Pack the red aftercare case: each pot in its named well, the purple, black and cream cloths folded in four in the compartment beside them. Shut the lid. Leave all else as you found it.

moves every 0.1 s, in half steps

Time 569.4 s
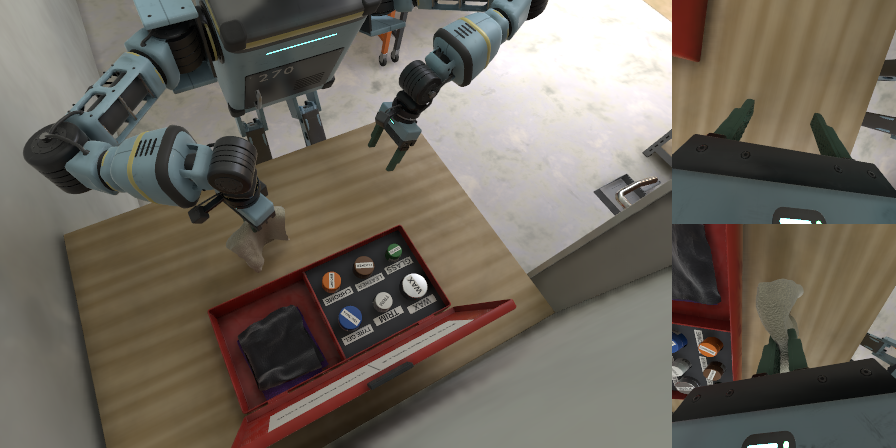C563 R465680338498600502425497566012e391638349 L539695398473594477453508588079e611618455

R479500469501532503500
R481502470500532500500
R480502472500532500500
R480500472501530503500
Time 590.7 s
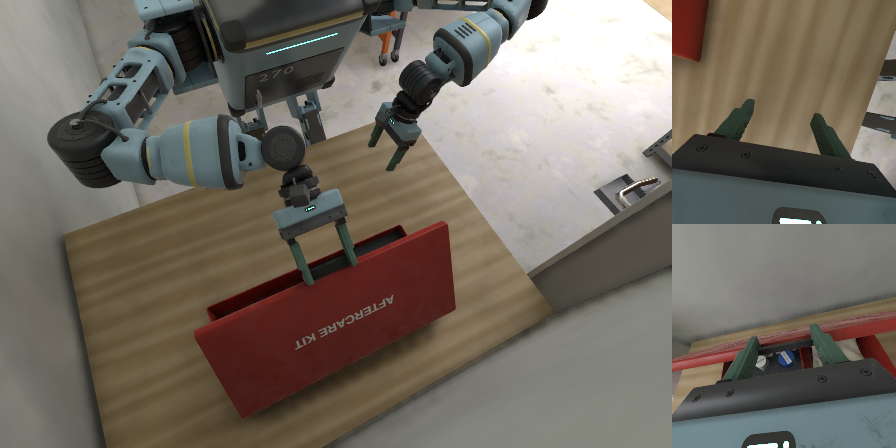C563 R506653303537552423410499456070e409626346 L539695398473594477453508588079e611618455

R483536534e478512501
R483540534
R486540529
R486544529
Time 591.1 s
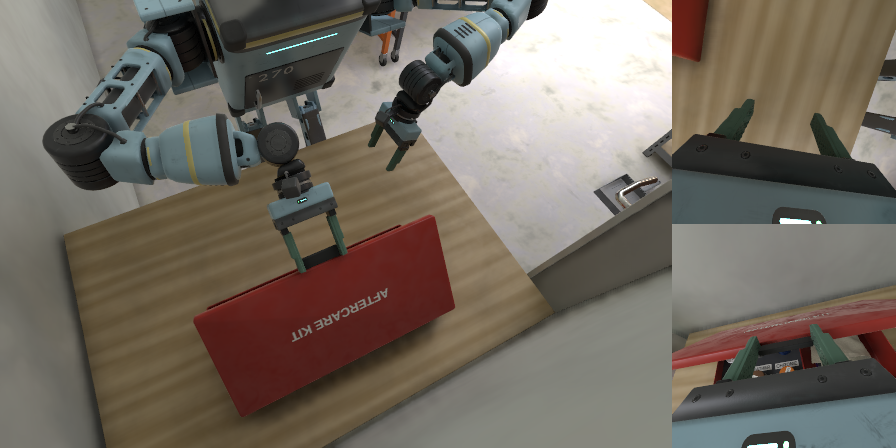C563 R502660311537552423410499456070e406629346 L539695398473594477453508588079e611618455

R486546527504498499500
R488546523
R488548521506498500500
R489550519e491518501
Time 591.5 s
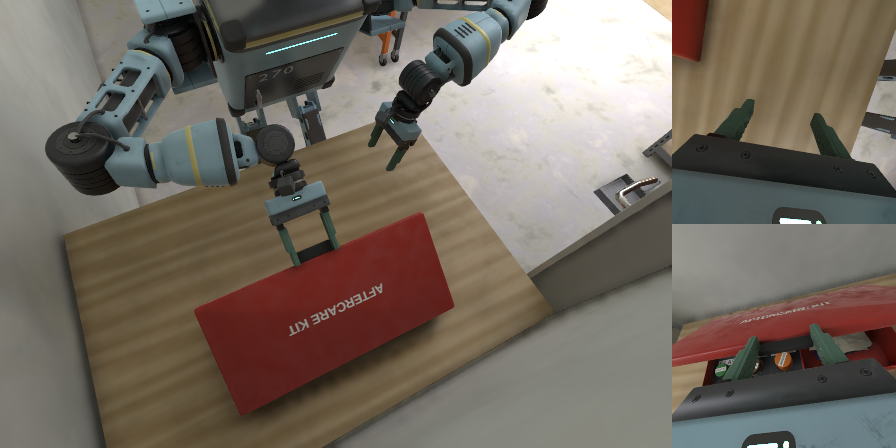C563 R499669317537553424410499456070e404634346 L539695398473594477453508588079e611618455

R490552518
R492554516506498500500
R493556513
R494554511
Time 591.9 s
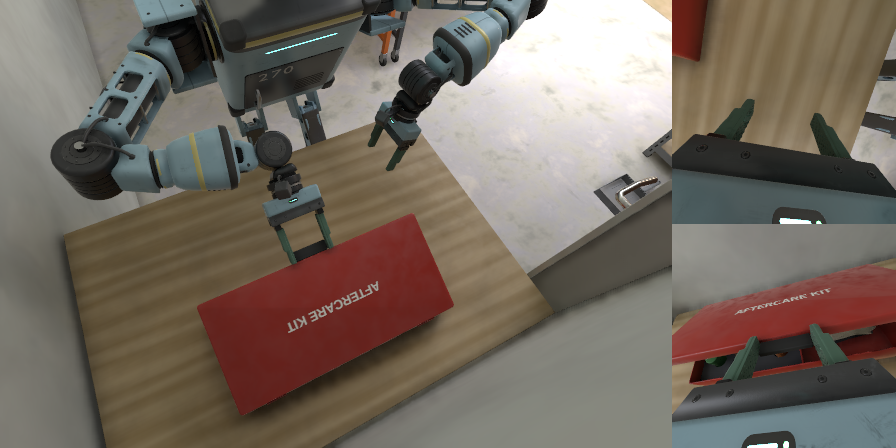C563 R497679322537554424410499456070e403639346 L539695398473594477453508588079e611618455

R495550507506498500500
R498544506e497514501
R499540504506500500500
R499536502
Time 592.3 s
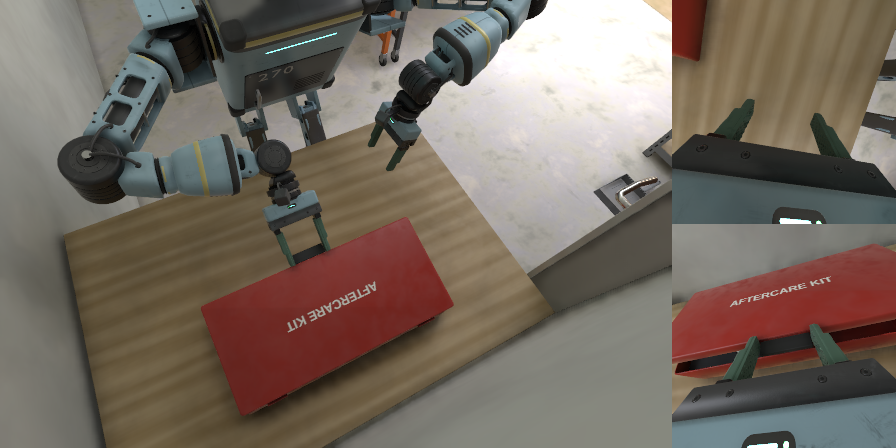C563 R496688324537556425410500456070e403643346 L539695398474594477453508588079e611618455

R500532500504500501500
R503518499
hold
hold
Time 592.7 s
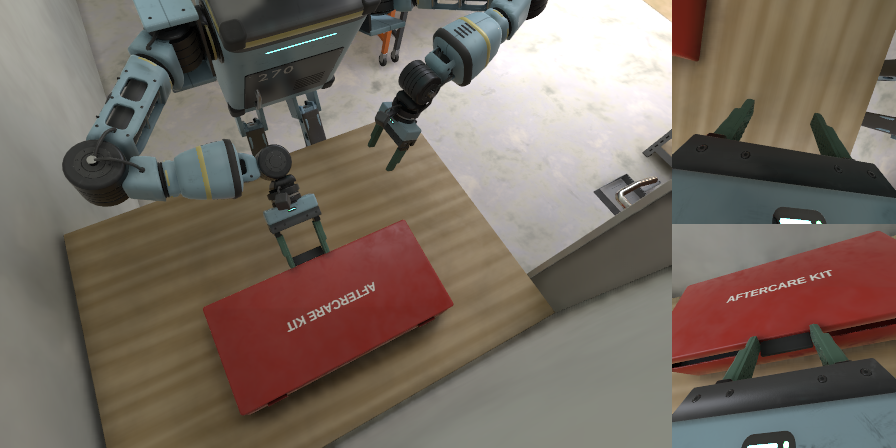C563 R496692325536556426410500456070e403645346 L539695398474594477453508588079e611618455

hold
R503510499
R500516500
R499520502
R499516502
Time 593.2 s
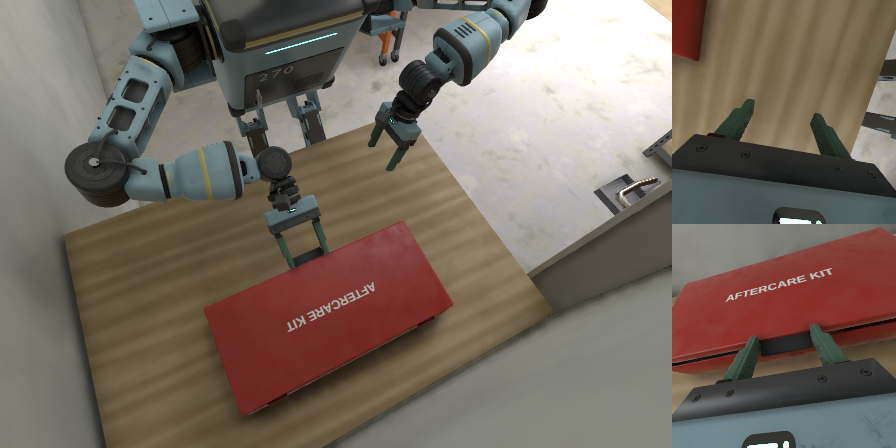C563 R495694325536556425410500456070e403647346 L539695398473594477453508588079e611618455

R502516501
R502516501
R500518500
R500520500
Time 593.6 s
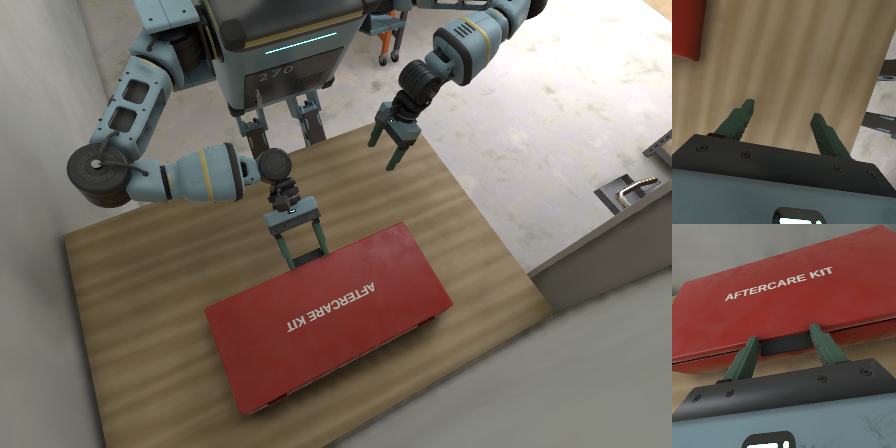C563 R495695325537555425410499456070e403648346 L539695398474594477453508588079e611618455

R500520500
hold
hold
hold
R500518500508500503500
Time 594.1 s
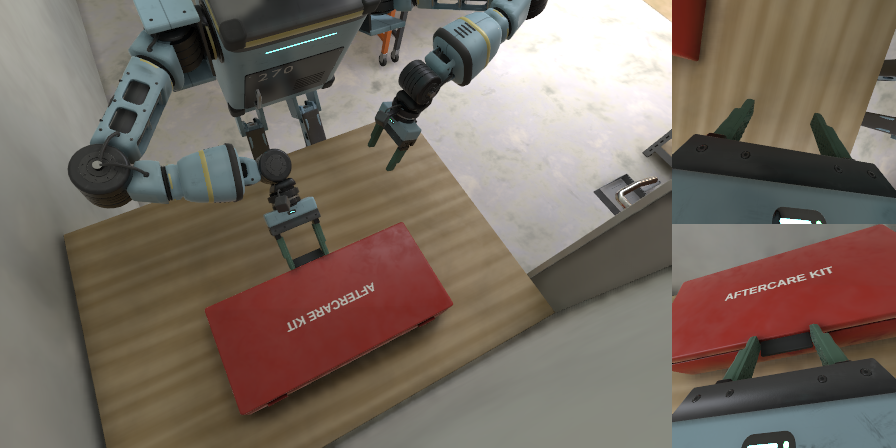C563 R495696325537555425410500456070e403648346 L539695398473594477453508588079e611618455

R500522500509500503500
R499524502511500504500
R499524502513500505500e503494499
R499524502513500505500
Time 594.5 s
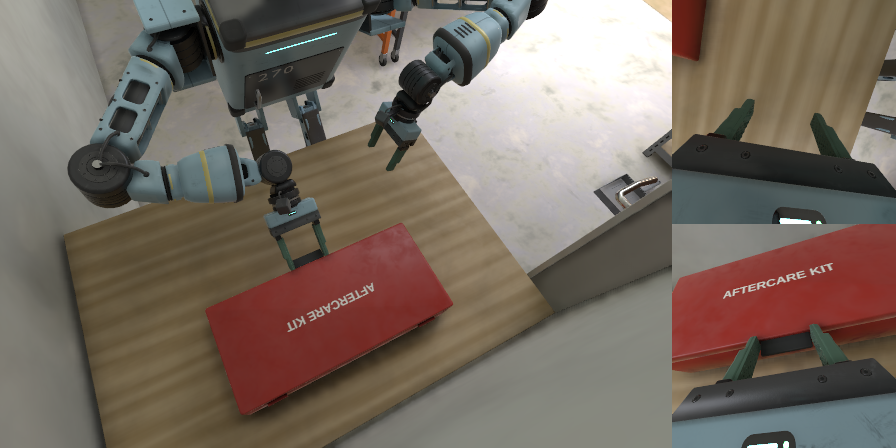C563 R495697325536558427410499456070e403648346 L539695398473594477453508588079e611618455

R501522503511500504500
R499524502
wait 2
R499518502
R499514502
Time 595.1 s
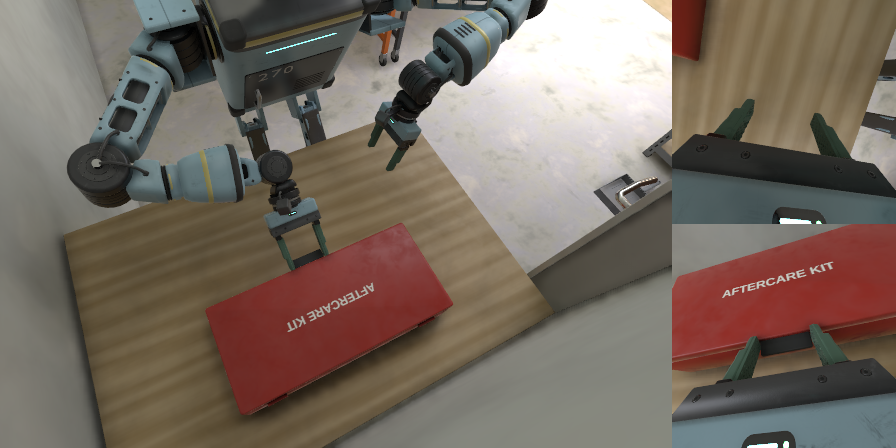C563 R495697325536559427410499456070e403647346 L539695398473594477453508588079e611618455

R499510502
R499506502
R501500503
R501496503
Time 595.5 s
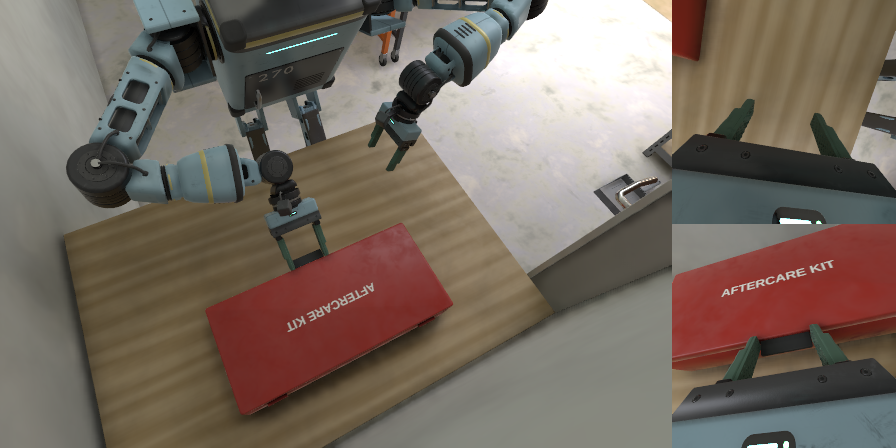C563 R495697325535561428410499456070e403647346 L539695398473594477453508588079e611618455

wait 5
R499496502
hold
hold
R499498504
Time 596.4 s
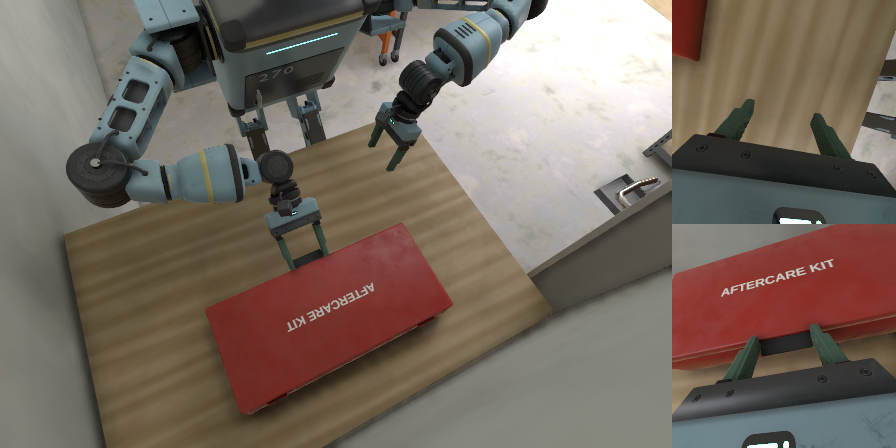C563 R495697325535561429410499456070e403646346 L539695397473594477453508588079e611618455

R499498504501498498510
R499498504501498498508
hold
hold
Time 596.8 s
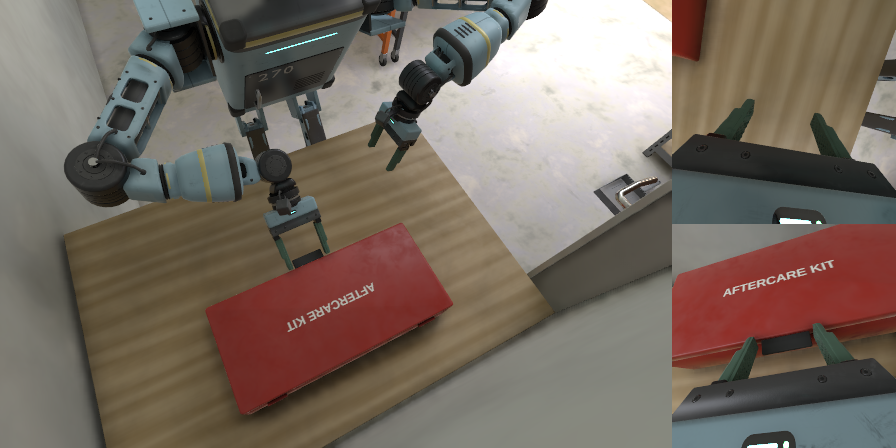C563 R495696326536561429411500455078e403646346 L539695398473594477453508588079e611618455

R499504502500500500519
hold
hold
hold
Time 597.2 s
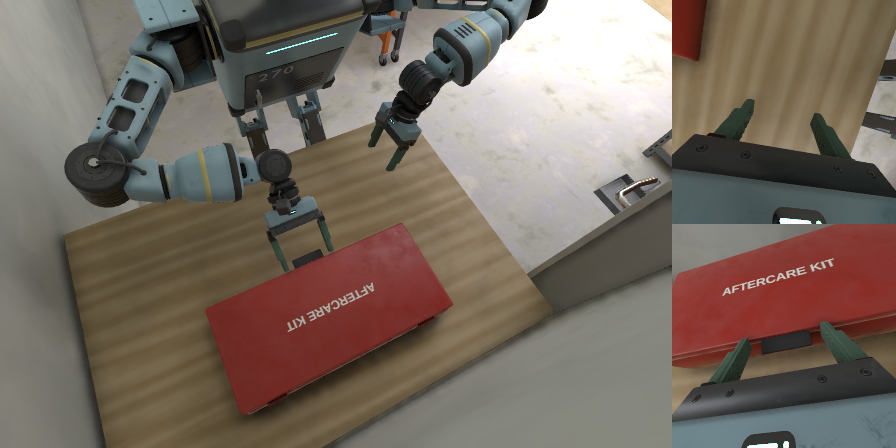C563 R495697326536561429411500455097e403647346 L539695398473594477453508588079e611618455

R499498504502500501503
R494496511
R486492521503500503505
R480486531505500504500e491486501
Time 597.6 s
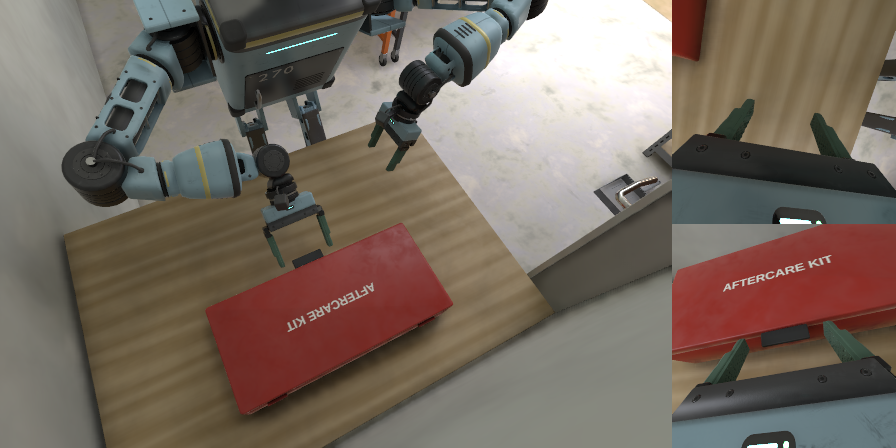C563 R493695329535563431411500455105e402646346 L539695398473594477453508588079e611618455

R476480536507500505505e491478501
R474480537507500505500
R470476536513500507500
R467470533520500509500
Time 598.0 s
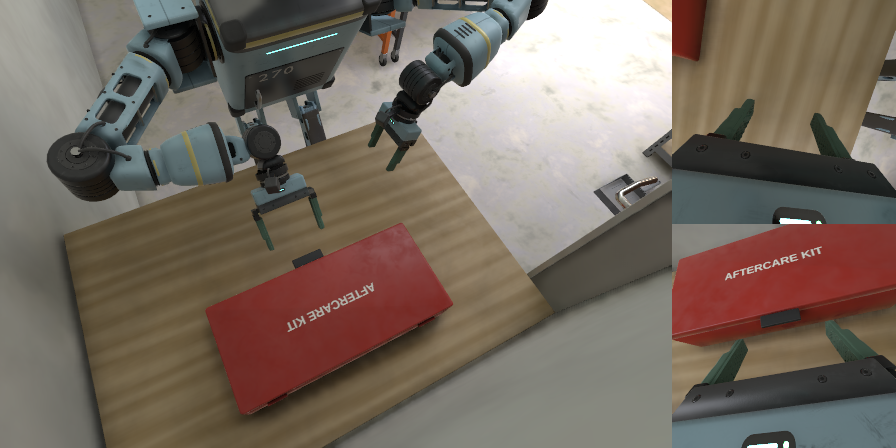C563 R487690338532570436411500455110e398642347 L539695398473594477453508588079e611618455

R463466532527500514500
R461462531528500516500
R460460528528500516500
R461460526527500514500
